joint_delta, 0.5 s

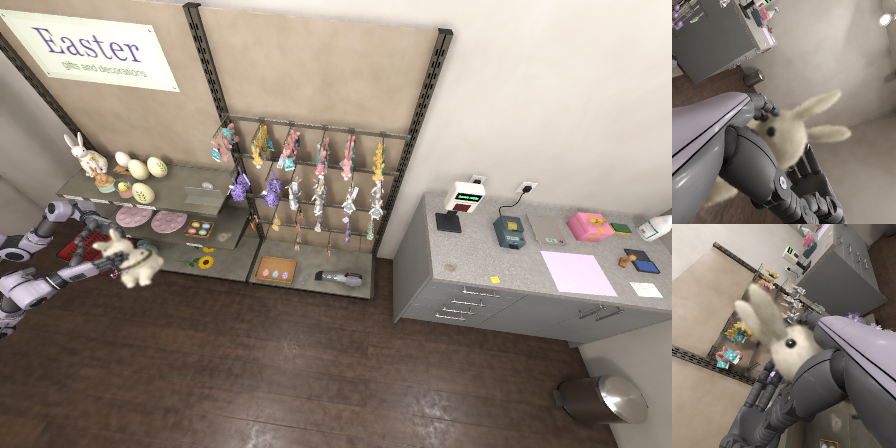R joints 37 -12 103 26 -64 74, 687 -68 300, 37 93 -1, 91 -36 -20, 96, tips 14 -4 124, 30 143 97, 5 153 102, -20 145 97, -44 122 86. L joints 48 -11 81 58 -69 58, 688 -37 298, -12 -99 10, -96 14 23, 96, tips 15 12 123, 28 -120 114, 5 -130 120, -15 -93 120, -42 -114 94. Torso joints 474. Base. Camera 1275 -897 1194, 27 54 -80, 92 -39 5

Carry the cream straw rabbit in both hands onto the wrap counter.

R501500498505501498500t500501500i501500501m500500499r501499500l500500501 L502500496506501496500t500500500i500501501m500507501r501502502l500500499 B501513491
